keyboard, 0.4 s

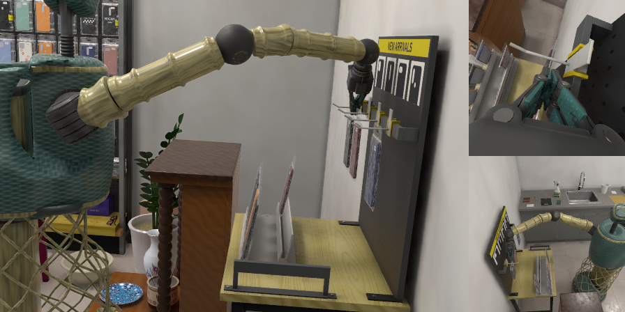R 444 226 1818, 4 86 50, 100 0 -7, 1. Base. Camera 717, 1 23 97, 100 -5 0

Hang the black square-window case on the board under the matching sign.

> d1 z15
